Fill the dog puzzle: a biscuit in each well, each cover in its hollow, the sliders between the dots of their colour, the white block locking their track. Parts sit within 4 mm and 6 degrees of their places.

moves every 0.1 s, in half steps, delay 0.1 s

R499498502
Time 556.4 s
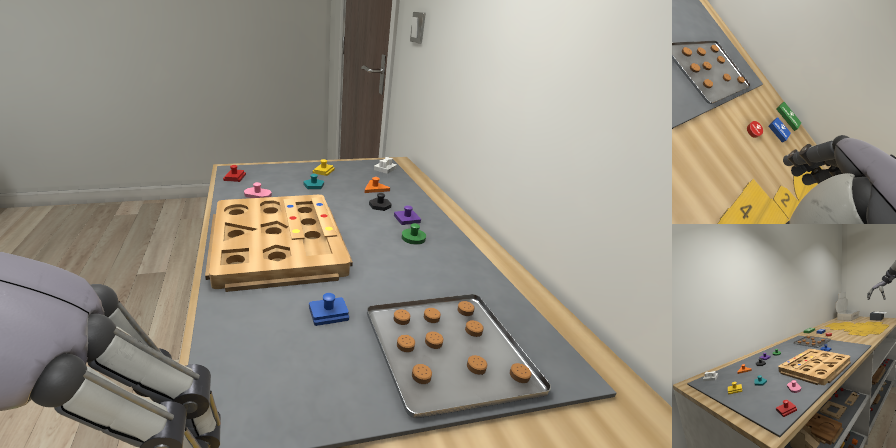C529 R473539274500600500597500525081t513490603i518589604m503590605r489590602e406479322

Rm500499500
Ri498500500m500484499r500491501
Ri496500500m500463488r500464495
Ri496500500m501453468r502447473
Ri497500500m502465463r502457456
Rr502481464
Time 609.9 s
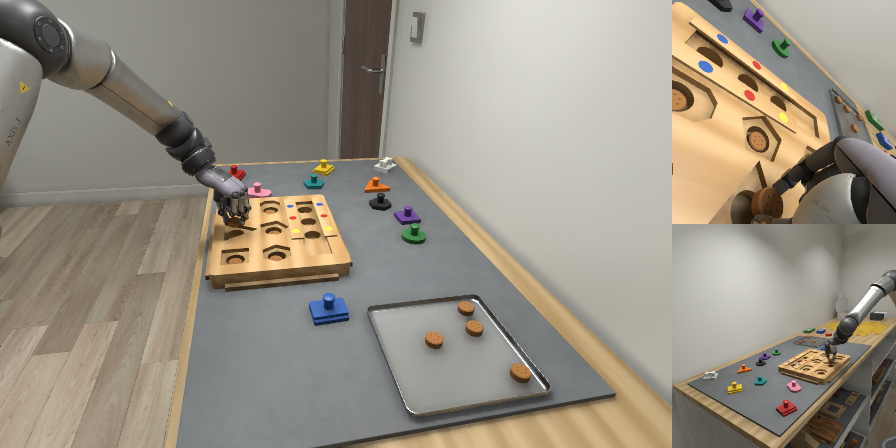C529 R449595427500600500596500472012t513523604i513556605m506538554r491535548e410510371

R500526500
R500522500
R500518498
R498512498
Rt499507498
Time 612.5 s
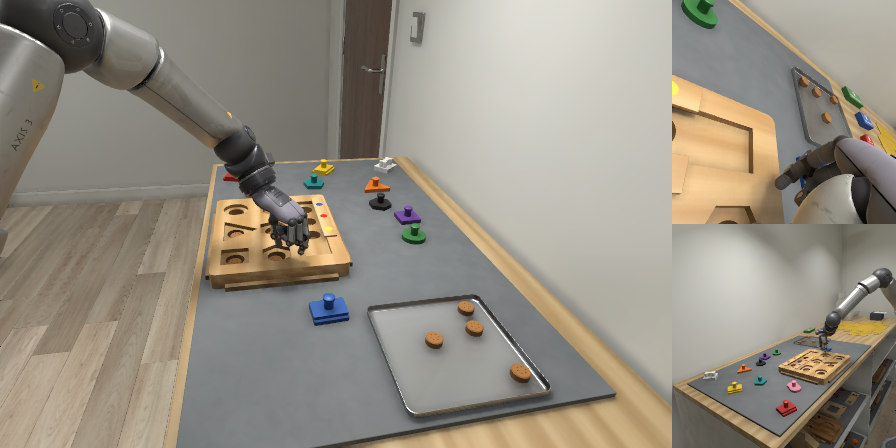C529 R481595402500600500588501452021t513516604i513563605m505537562r492534555e425506363

R602498420500522498500e556508472
R602498420498520498500e558514472
R600498421498520498500e558518472
R600498421500520500500e558520472
R600498421500520498500e560526470
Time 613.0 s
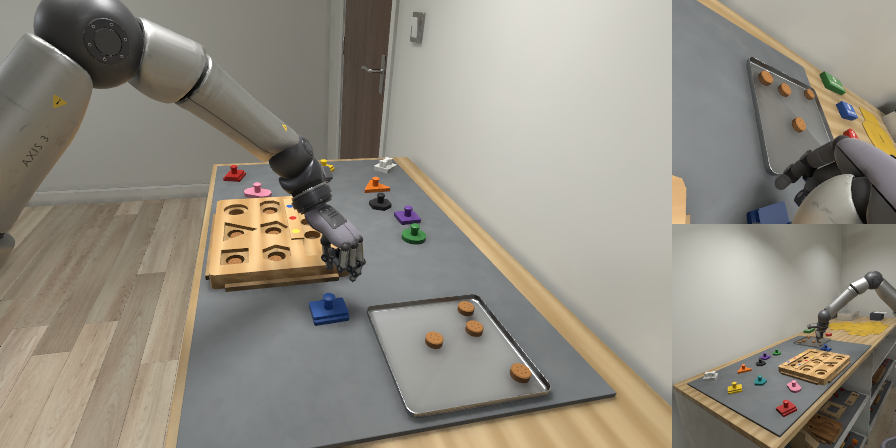C529 R505595384499600500579500438021t513516604i513563605m505537562r492534555e439508356

R602498420500520498500
R602498420500522498500
R600500421500522500500
R595504425500520500500
R575518441500516498500
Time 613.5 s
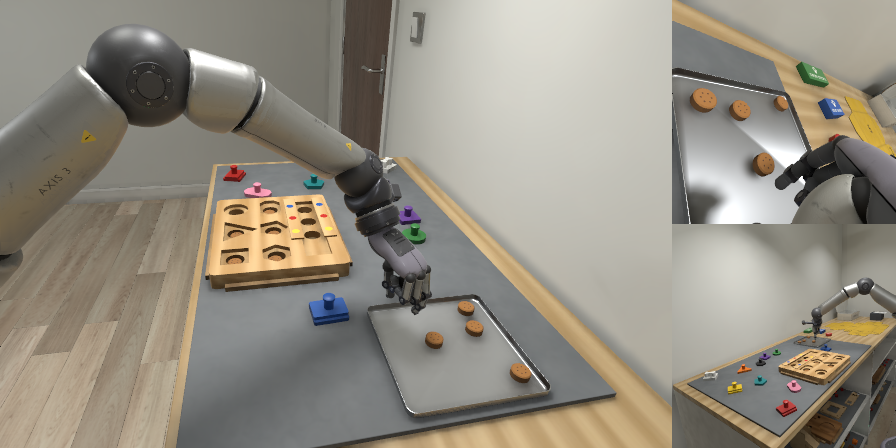C529 R528595367499600500568501426021t513516604i513563605m505537562r492534555e452515349

R554530457500512498500
R527538477
R509534492
R500528500
R498520500
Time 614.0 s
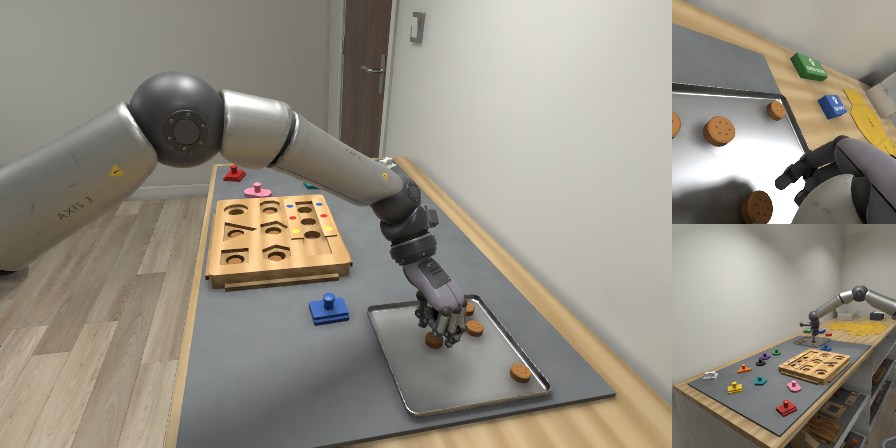C529 R537602359500600500562500422021t513516604i513563605m505537562r492534555e460525348

R498510500
hold
hold
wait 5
R498498500t500504500i500495500
hold
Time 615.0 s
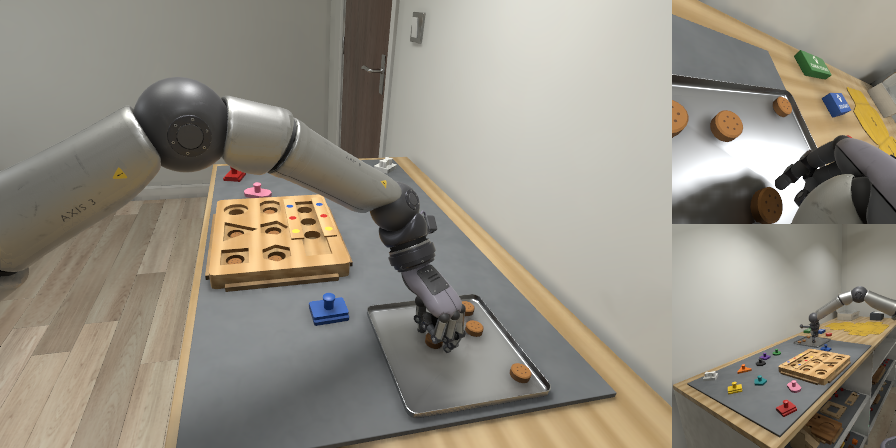C529 R537604360500600500563500422021t513516604i513563605m505537562r492534555e460526349

R498500500
Rt500503500i500495500
hold
Rt500503500i500495500
R498490500t500501500i500497499e503496491
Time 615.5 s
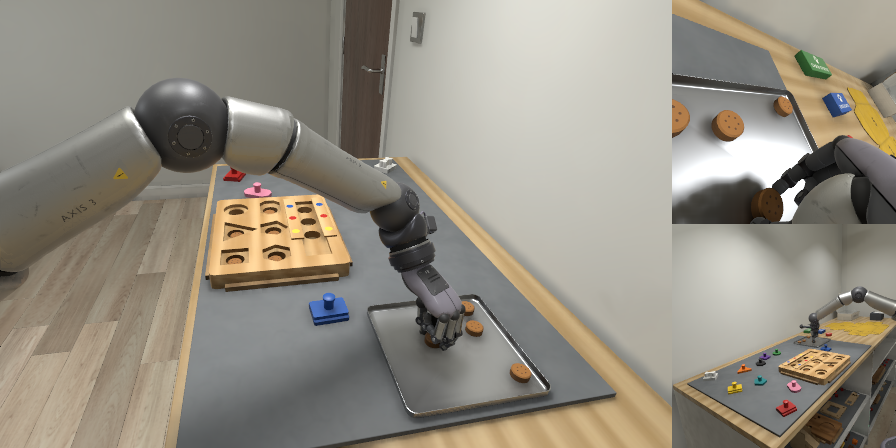C529 R537604360500600500563500422014t513520604i513557606m505537562r492534555e460526349

R496478501t501506499i501494498m500500498r500500498
R493460505500502500500m500500497
R482448515500504500500t501508499i501494499r500500498
R461452543500506500500m500500497r500500498
R437464571500510500500t500507499r500500498
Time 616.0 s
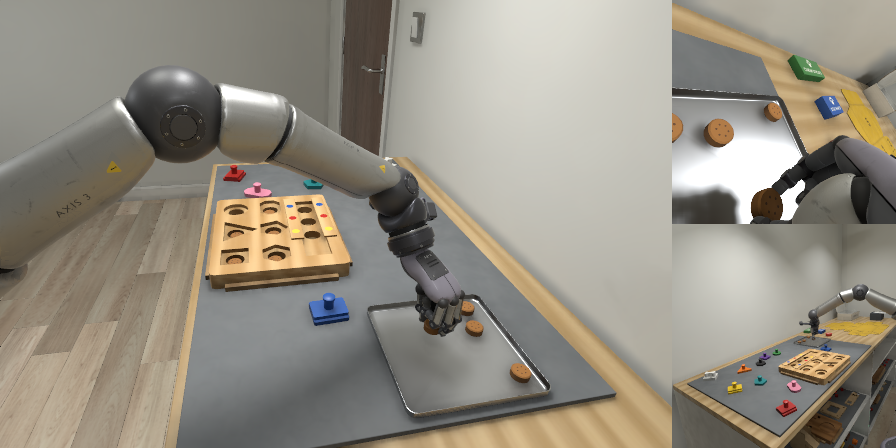C529 R536598361500600500561500421012t513521604i513555605m505537559r492534553e459523348

R420480590500512500500i500493498m500500497r500500498
R413492598500514500500e460494551
R413496598500514500500m500500497r500500498e462502553
R415498597500514500500e464510553
R420498590500512500500e465512548
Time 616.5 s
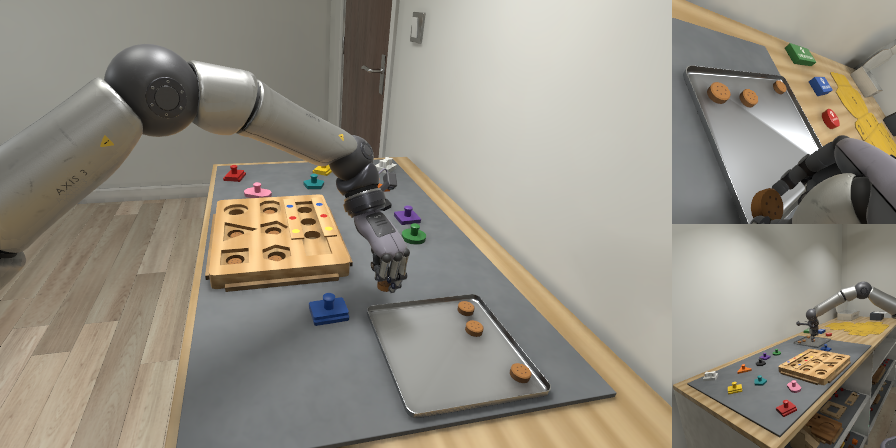C529 R519595381500600500554500416012t513521605i512555605m505537555r492534550e451520357

R428498581500510500500r499501499
R445498560500508500500
R462496541
R479496522
R491498508
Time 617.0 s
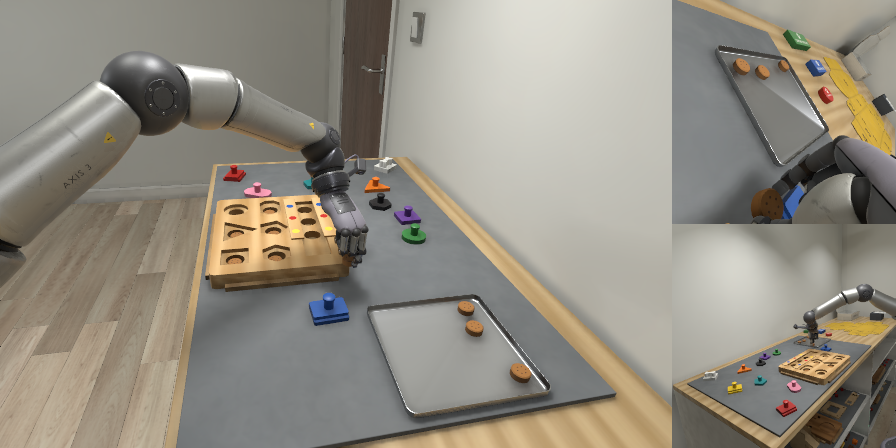C529 R506594396501600500548499412012t513521605i512555605m505537554r491535549e444523366

hold
hold
hold
B500500501
B503498509
B508496525
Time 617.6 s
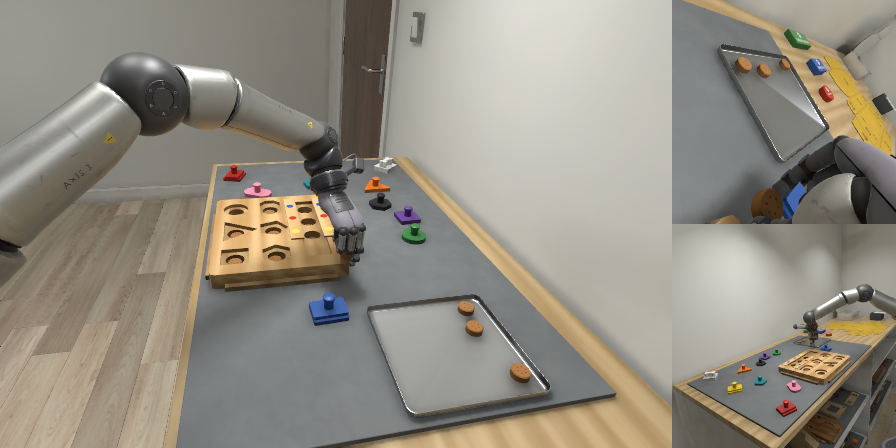C529 R505595397500600500548500412012t513521605i512555605m505537554r491535549e444523367

B514493542
R499500504 B518491555
B521489564
B522489568
B521489566
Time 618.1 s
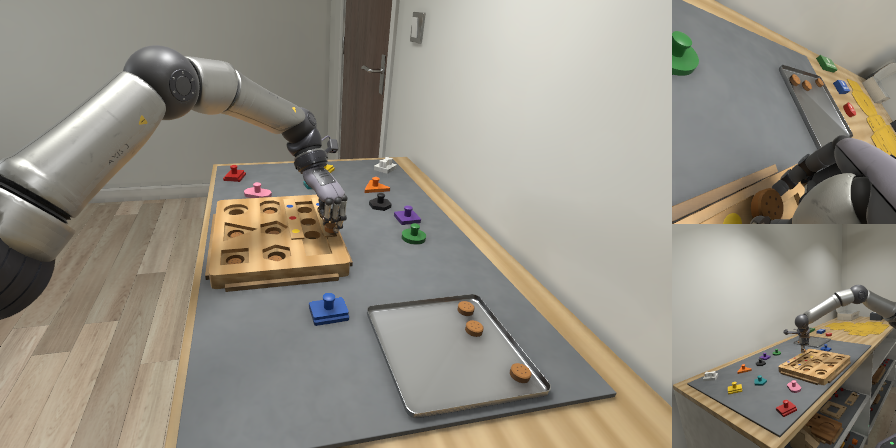C529 R496595428500600500563500423012t513521605i512555605m505537554r491535549e441523385

B519490559
B515492548
B510495532
B505498514
hold
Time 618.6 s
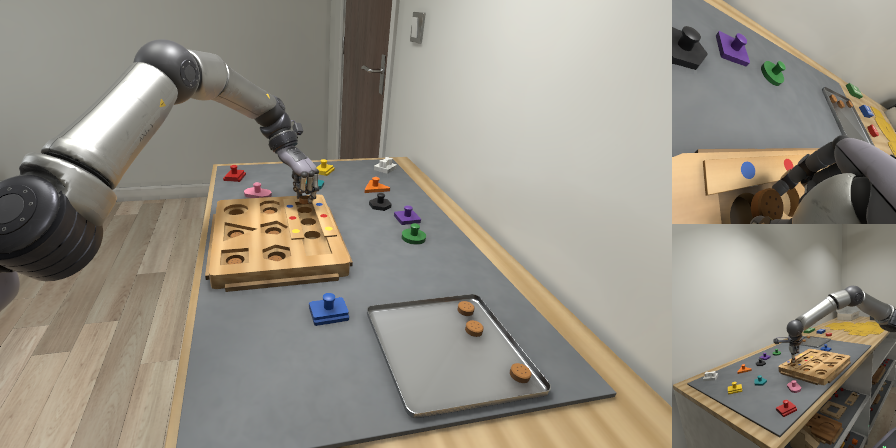C529 R482595457500600500576500435012t513521605i512555605m505537554r491535549e435523406

hold
hold
hold
hold
hold
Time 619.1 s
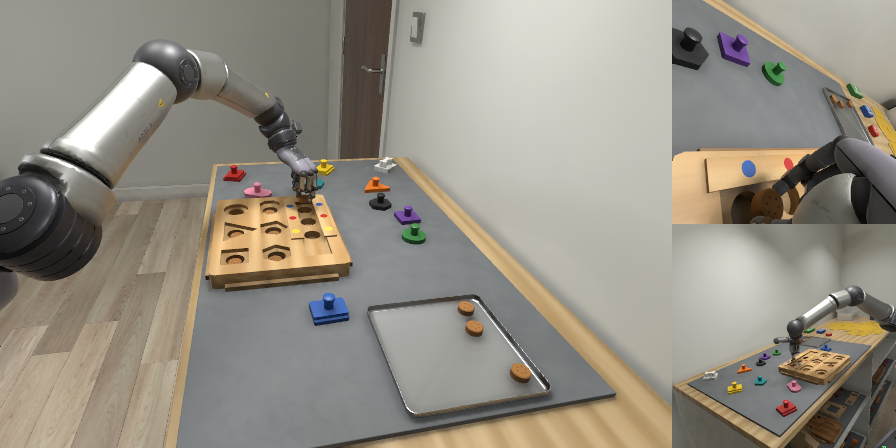C529 R482595456500600500576500435012t513521605i512555605m505537554r491535549e434523407

hold
R498508498
R498520498
R498526498500502500500t499507498m500501500r500501499
R498522498
R498516498
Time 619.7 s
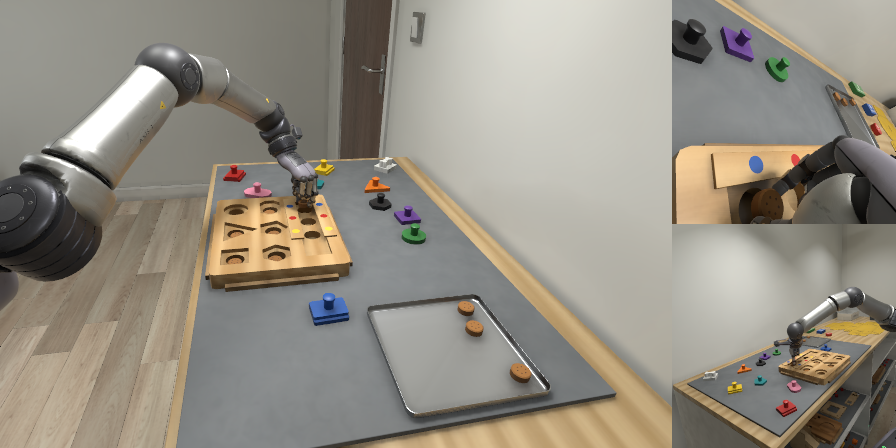C529 R482598456500600500575500434012t512521604i512555605m505537554r491536548e435524407

R498512498
hold
hold
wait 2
Rt501503499i501497499
R498496498t501500500i500499500
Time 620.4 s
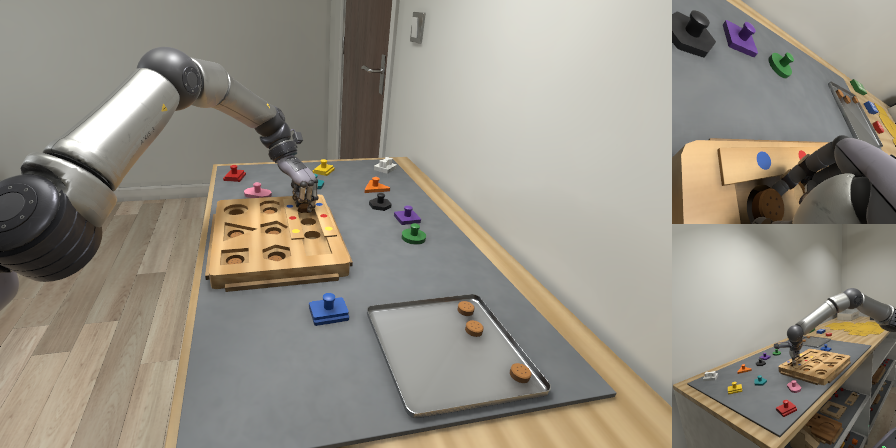C529 R482600456500600500575500434012t511522604i512555605m505538554r491536548e435526408

R498494498t500499500i500501500
Rt500497500i500503500
R498488500t500496500i500504500
R498482498i500504500
R506476489t499496500
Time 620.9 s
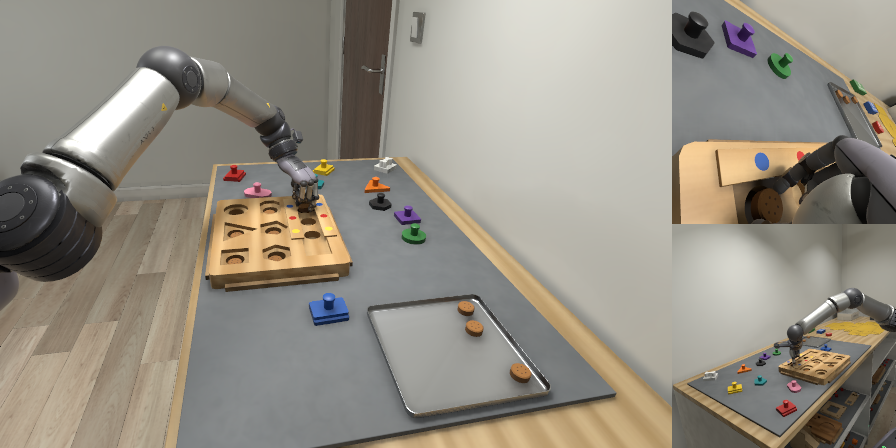C529 R482600456500600500575500434016t512519604i513559605m505538554r491536548e435525408

R515474474i500502500m500500501r500500501
R536478452t500499500m500499504r500499504
R555486429m500500505
R569494412500502500500t501501500m500500505r500499504
R574496403m500500504r500499504e541462449
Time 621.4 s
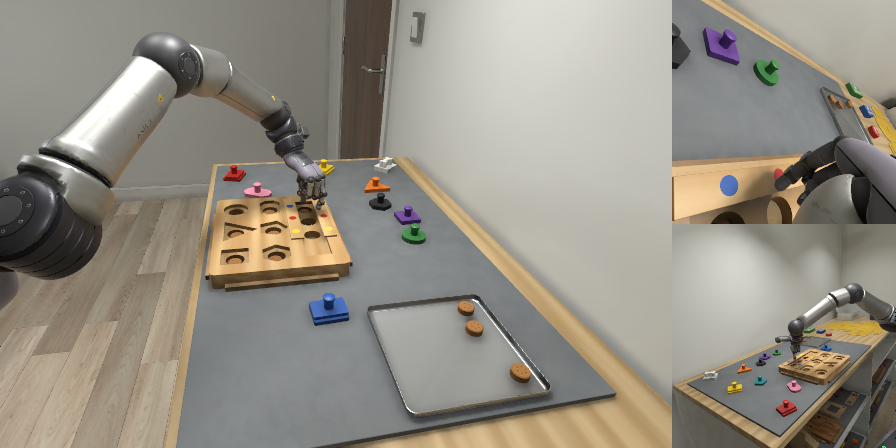C529 R488595449500600500575500434021t512516604i513562605m505537558r491535551e437519404

R577498399500502500500m500500502
R577498399m500500501
R577498399500502500500m500500501r500500501
R577498399
R577498399
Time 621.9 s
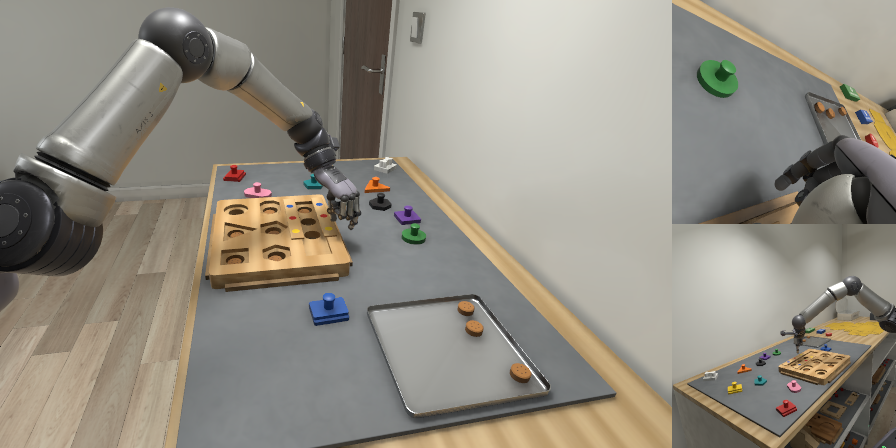C529 R505595428500600500575500433021t512516604i513562605m505537561r491534555e445512392

R577500399e542492451
R577498401500502498500e545496450
R577498401e545500450
R577498401498502500500e542504453
R577498399498502500500e542508453
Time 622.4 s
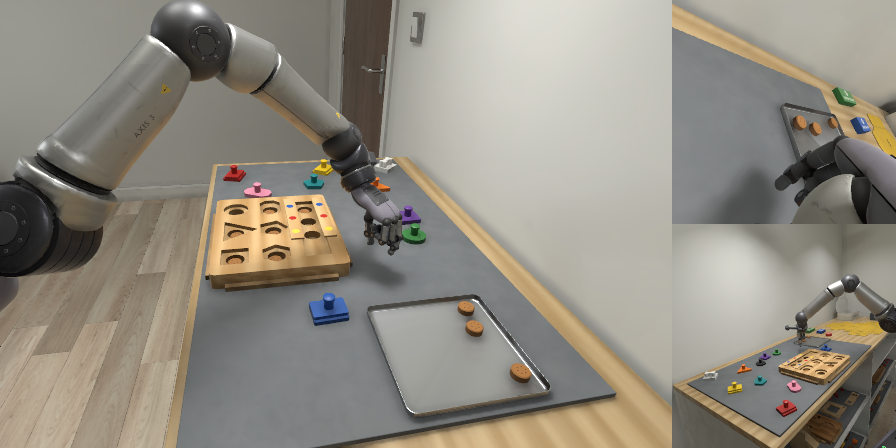C529 R523595405500600501574501432021t512516604i513562605m505537562r491534555e455510381

R577498401
R579498401e535516466
R577500401500502498500e533522476
R576498403e533526480
R569500412e532528484
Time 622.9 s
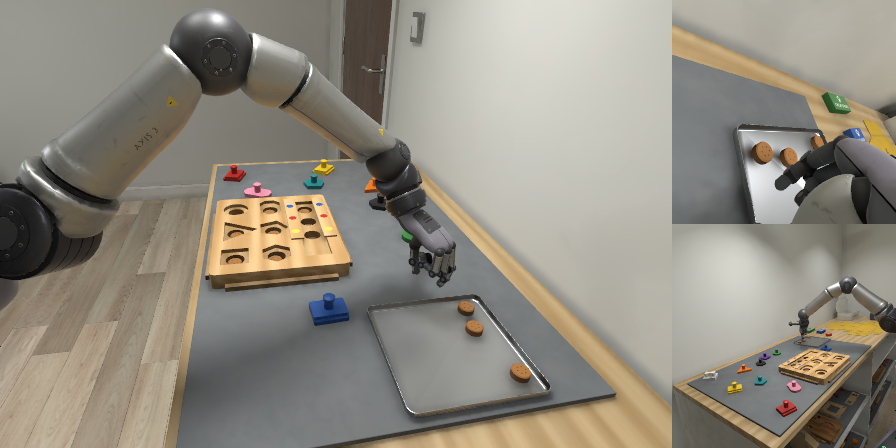C529 R541595383500600500573501432021t512516604i513562605m505537562r491534555e463512372

R560500422e530528482
R544502441
R530502461
R514500480
hold
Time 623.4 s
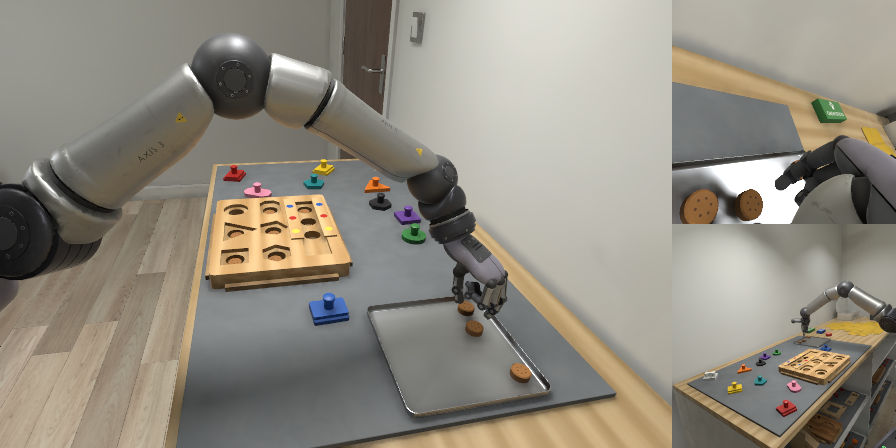C529 R553596367500600501573500431021t512516604i513562605m505537562r491534555e469518368

hold
R498498500
hold
R498500500
R498506500
R498512500
R500522500
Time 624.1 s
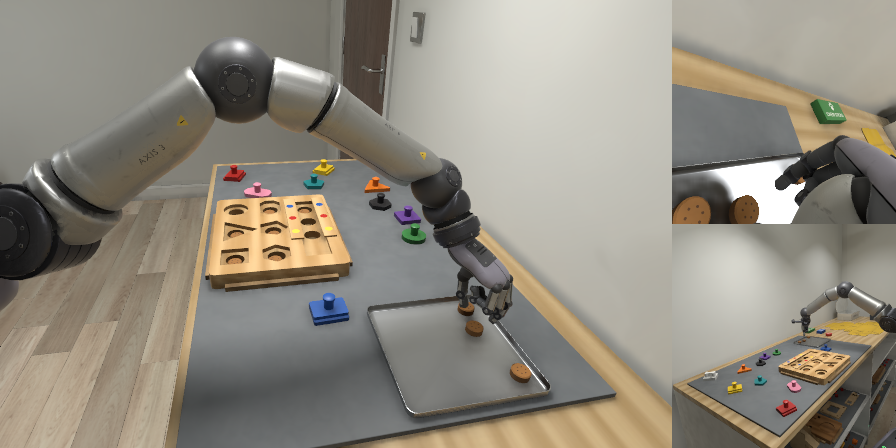C529 R554597366500600500573500431021t512516604i513562605m505537562r491534555e470518368

R500528500
R500528500
R498524500
R498518500
R496514499
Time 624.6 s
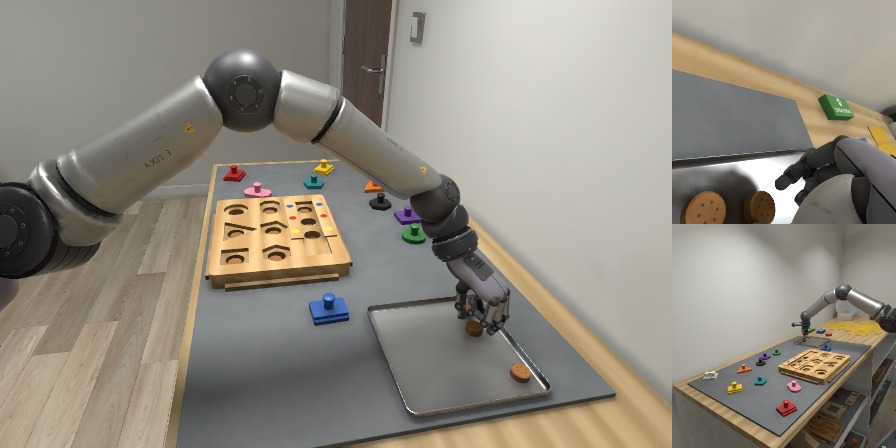C529 R554603366500600500573500431021t512516604i513562605m505537562r491534555e471521369

hold
R498502500
hold
hold
Rt500504500i500495500
R498500500
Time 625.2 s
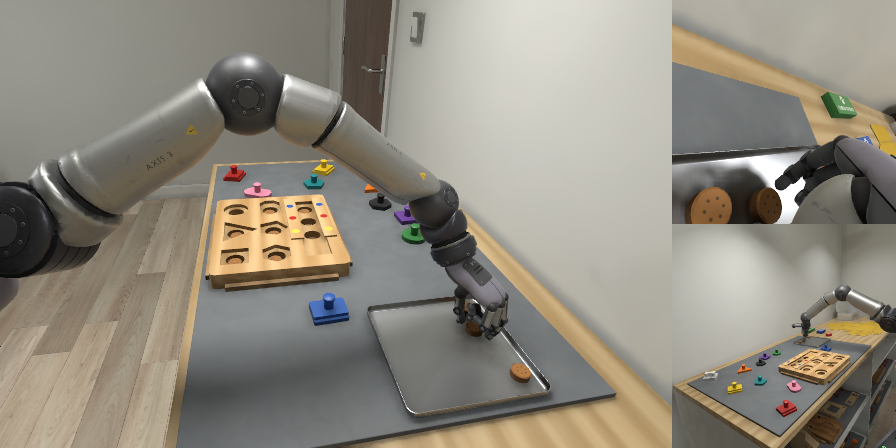C529 R554604366500600500573500431020t512516604i513562605m505537562r491534555e472522369

Rt500504500i500495500
R498502502t500503500i500495500
R498500502t500503500i500495500
Rt501500500i500498500
R498492500t501504499i501495498m500500499r500500499
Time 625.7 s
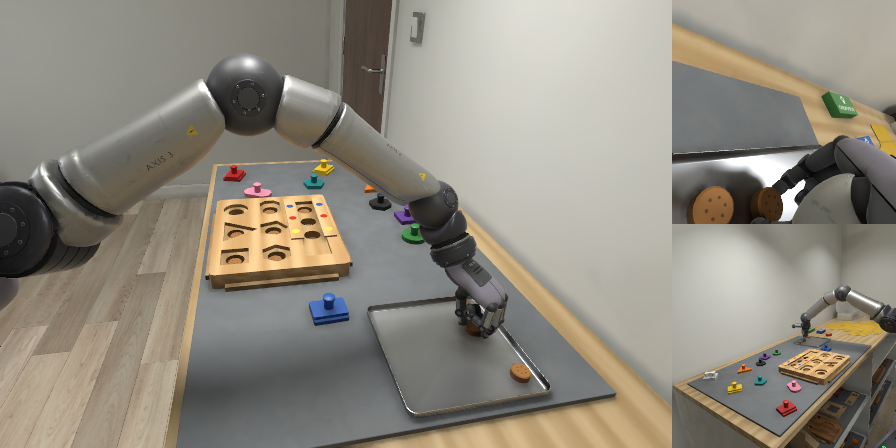C529 R554605366500600500573500431013t512520604i512556606m505537562r491534555e472523369

R498482500t501507499i501493498m500500497r500500498
R496466501t500508498i501493498
R490456508m500500497r500500498
R469454531m500500497r500500498
R448460557t500507499r500500498
